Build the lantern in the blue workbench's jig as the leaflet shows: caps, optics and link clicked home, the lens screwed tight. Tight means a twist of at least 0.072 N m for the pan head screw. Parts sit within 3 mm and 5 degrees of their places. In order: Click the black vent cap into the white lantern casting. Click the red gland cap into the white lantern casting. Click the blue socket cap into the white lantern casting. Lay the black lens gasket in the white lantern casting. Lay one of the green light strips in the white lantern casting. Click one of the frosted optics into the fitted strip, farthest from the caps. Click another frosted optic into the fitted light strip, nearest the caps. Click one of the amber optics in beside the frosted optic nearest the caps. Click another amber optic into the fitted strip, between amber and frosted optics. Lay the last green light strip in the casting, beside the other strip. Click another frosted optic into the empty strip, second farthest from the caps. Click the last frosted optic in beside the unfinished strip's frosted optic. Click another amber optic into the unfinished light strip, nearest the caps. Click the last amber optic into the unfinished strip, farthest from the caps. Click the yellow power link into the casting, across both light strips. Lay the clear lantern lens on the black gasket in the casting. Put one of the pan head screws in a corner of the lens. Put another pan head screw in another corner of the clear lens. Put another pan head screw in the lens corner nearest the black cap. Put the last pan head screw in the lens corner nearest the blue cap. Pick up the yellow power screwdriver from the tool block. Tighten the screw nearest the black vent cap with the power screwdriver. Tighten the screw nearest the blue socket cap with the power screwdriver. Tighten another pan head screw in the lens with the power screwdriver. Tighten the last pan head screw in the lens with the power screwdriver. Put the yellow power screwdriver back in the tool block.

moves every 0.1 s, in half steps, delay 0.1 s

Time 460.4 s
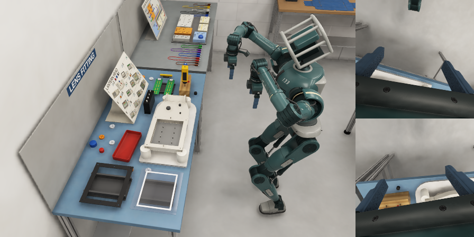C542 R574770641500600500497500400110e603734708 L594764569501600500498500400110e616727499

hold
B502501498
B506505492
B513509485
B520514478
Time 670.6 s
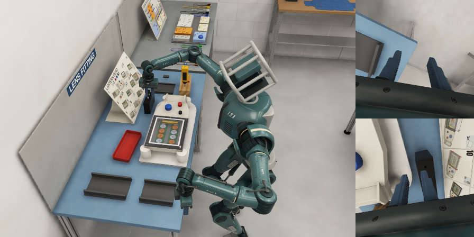C542 R450806635500600499401500515024e520749662 L503800432500600500508500400050e576755413

R485528529
R495520510
hold
R499500498
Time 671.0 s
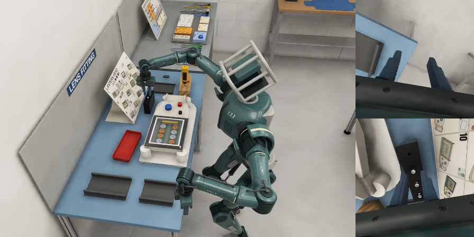C542 R446811643500600500401500515024e519751661 L503800432500600500508500400050e576755413

hold
hold
hold
hold
R499512498
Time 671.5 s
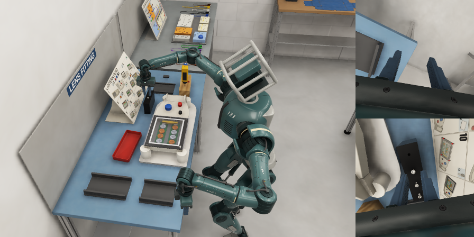C542 R446811643500600500401500515024e519751661 L503800432500600500508500400050e576755413

R499524496
R501528497
R502524499
R500514500
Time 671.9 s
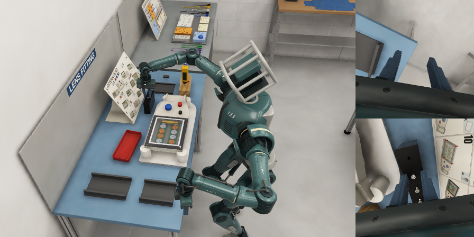C542 R446816643500600500401500515024e518752661 L503800432500600500508500400050e576755413

hold
hold
R500500500500500500476
hold
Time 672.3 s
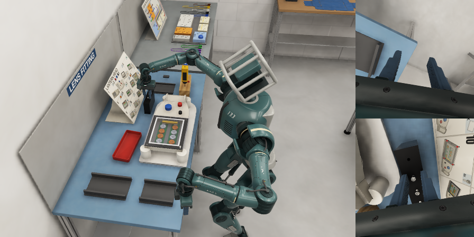C542 R446817643500600500401500515023e518753661 L503800432500600500508500400050e576755413

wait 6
R498500501
hold
hold
hold
R498496501
R498482501
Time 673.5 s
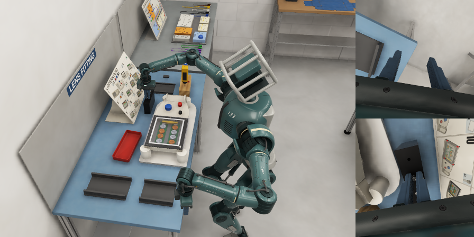C542 R446817643500600500401500515008e518753661 L503800432500600500508500400050e576755413

R498466494
R503464461
R504470424
R505480404500500500500e480480475
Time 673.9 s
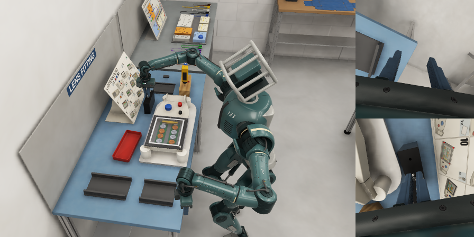C542 R446811639500600500401500515008e518751660 L503800432500600500508500400050e576755413

R505486398e476480470
R505488398e472482465
R505490398
R507492397
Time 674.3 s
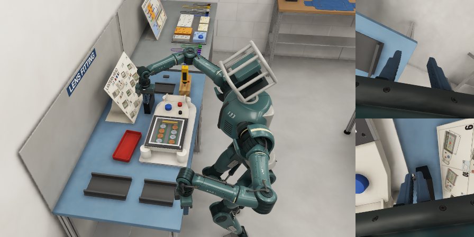C542 R447807617500600500401500515008e512747654 L503800432500600500508500400050e576755413

R507492395
R505492396
R505494398
R506494400e472486440
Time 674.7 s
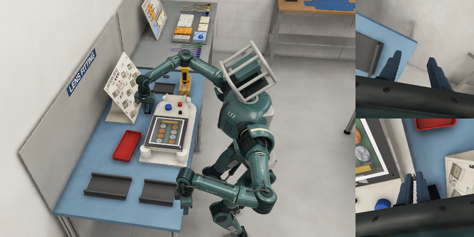C542 R448805594500600501401500515008e505744643 L503800432500600500508500400050e576755413

R507494397e473486433
R505496396e474492429
R505498396e477494425
R507498395498500501500
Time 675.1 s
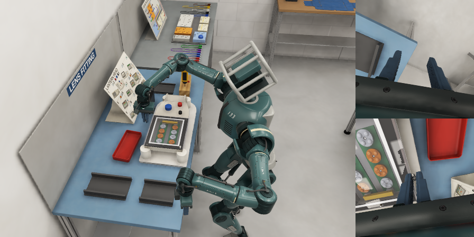C542 R450804572500600501401500515008e499742628 L503800432500600500508500400050e576755413

R507500397
R504504407
R504508418
R503520444
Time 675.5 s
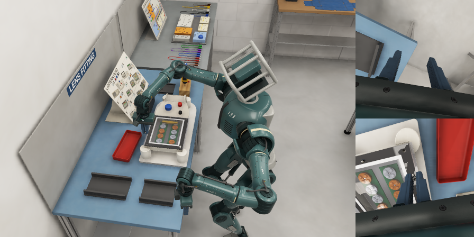C542 R451804549500600500401500516008e495743610 L503800432500600500508500400050e576755413

R502528471
R501520491
hold
hold
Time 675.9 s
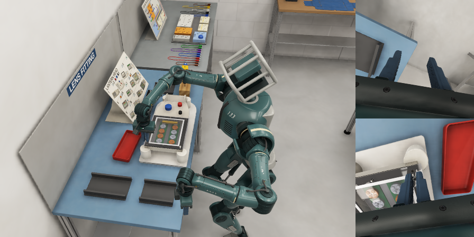C542 R452809541500600500401500516008e494745603 L503800432500600500508500400050e576755413

hold
hold
R501504497500500511500
R502508495501500521500
R503510497502500516500
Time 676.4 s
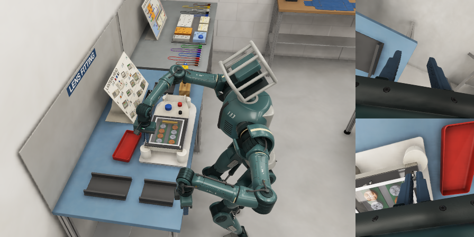C542 R452810541494600500401494515008e494745604 L503800432500600500508500400050e576755413

R500510500
R498510501
R500508500
R500504500
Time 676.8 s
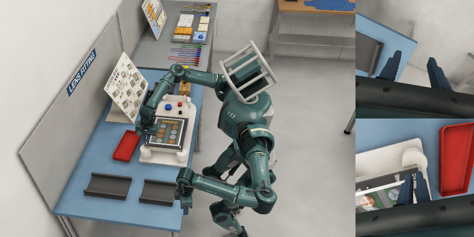C542 R452812541489599501402489516008e494744605 L503800432500600500508500400050e576755413

hold
hold
R502504499
R502506499
R500508500
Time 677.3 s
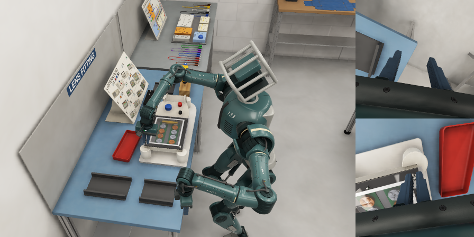C542 R452812540489599500402489515008e494744605 L503800432500600500508500400050e576755413

R500512500
hold
hold
R500502500
